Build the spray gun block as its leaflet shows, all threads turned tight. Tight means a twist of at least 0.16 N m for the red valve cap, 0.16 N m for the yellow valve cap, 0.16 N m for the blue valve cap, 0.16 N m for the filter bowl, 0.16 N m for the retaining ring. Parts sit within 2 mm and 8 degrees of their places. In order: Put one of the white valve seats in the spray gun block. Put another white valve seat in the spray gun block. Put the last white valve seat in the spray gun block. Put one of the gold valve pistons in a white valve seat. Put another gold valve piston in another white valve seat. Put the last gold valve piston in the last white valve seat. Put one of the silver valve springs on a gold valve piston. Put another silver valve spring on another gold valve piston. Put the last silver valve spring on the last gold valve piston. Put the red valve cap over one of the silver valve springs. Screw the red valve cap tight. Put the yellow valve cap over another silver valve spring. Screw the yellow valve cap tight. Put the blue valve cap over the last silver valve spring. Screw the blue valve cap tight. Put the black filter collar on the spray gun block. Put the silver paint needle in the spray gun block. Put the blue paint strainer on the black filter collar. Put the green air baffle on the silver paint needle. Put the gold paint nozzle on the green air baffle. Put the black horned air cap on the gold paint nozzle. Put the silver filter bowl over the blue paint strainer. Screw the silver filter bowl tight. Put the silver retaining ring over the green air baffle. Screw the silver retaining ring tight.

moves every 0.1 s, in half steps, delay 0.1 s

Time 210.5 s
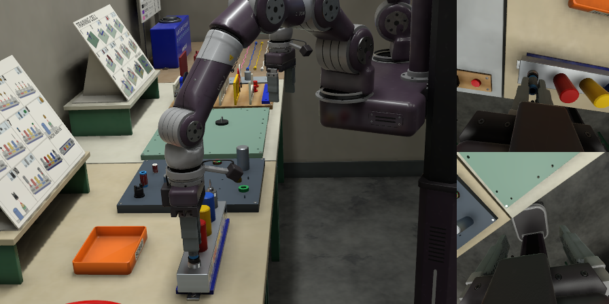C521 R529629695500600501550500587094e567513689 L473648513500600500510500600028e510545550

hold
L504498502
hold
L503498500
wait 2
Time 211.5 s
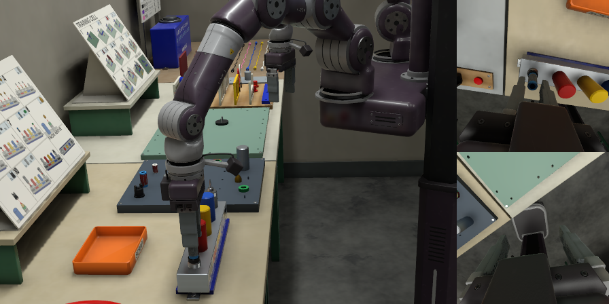C521 R529629695500600501550500587094e567513689 L473643513500600500509500600029e511542551

L513438547500490500500
L521456580500486500500
L527476599501480499500
L530492608501476499500
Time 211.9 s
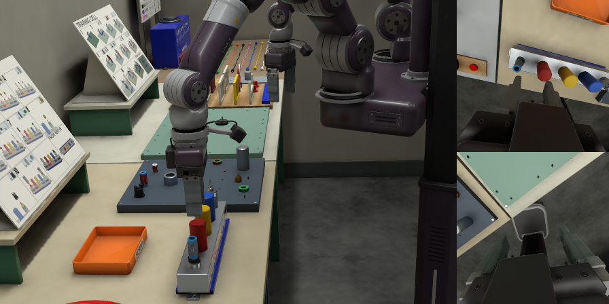C521 R529629695500600501550500587094e567513689 L476632525499600499501501600042e515530559

L530502608501474499500
L530508608503472500500
L528512606503472500500
L530516608501470499500
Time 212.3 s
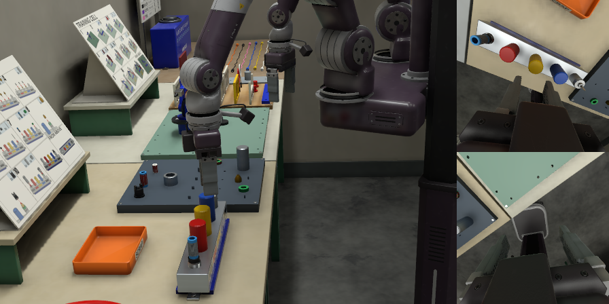C521 R529629695500600501550500587094e567513689 L482633547499600500482500598042e518522571

L531520606501468499500
L530522605503468500500
L530524605503468500500
L530524605501470501500
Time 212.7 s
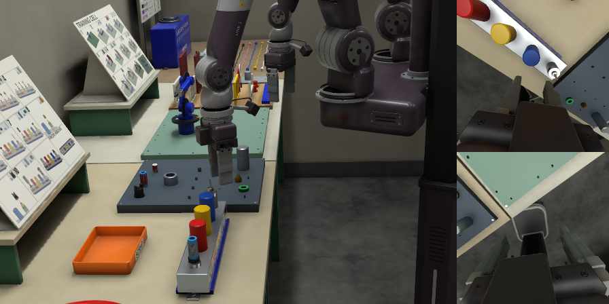C521 R529629695500600501550500587094e567513689 L487638570500600500460500591042e518519581

L529526603501470501500
L529530603503470500500
L529534603503474500500
L529536601503476500500
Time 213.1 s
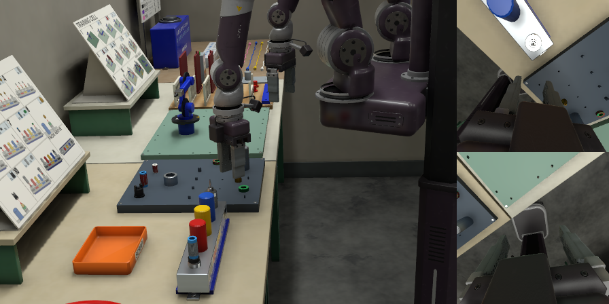C521 R529629695500600501550500587094e567513689 L493644591499600499441500581042e516520593

L528538596503478500500
L525540588501482501500
L519534563501488501500
L512526537500492500500
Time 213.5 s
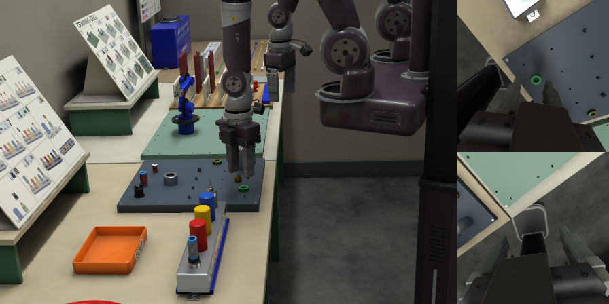C521 R529629695500600501550500587094e567513689 L498654612499600500429500571042e509528610

L503512516
L500502506
Re499500501 L499498501501500501500e517502495
Le516502494
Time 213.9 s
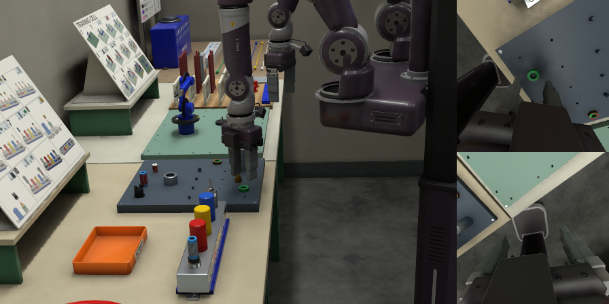C521 R529629695500600501550500587094e567513689 L499656614500600500428500569042e507529612

hold
hold
L499510499
L497522494
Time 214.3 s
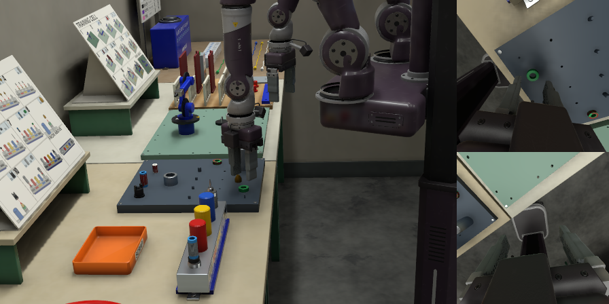C521 R529629695500600500550500587094e567513689 L499656614499600500428499569042e509530611

L499530496
L501530499
L503524500
L503516500
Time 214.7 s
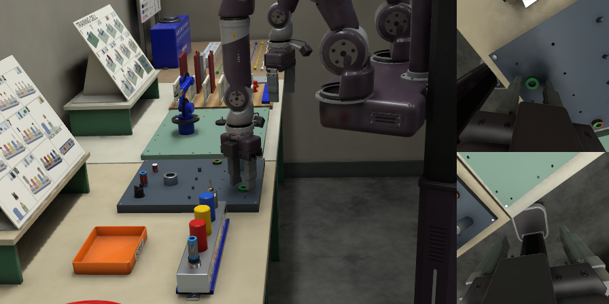C521 R529629695500600500550500587094e567513689 L498663613500600500428499569042e508537611

hold
L503500500
hold
L503498500500500500460
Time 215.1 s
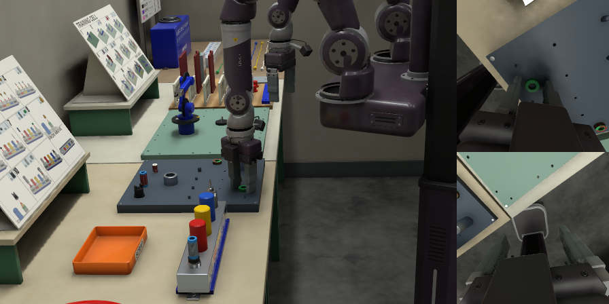C521 R529629695500600500550500587094e567513689 L498664613499600500428499569042e509538611

L503498500500500500460
L503498500500500500460
hold
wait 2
L500484497500502500500
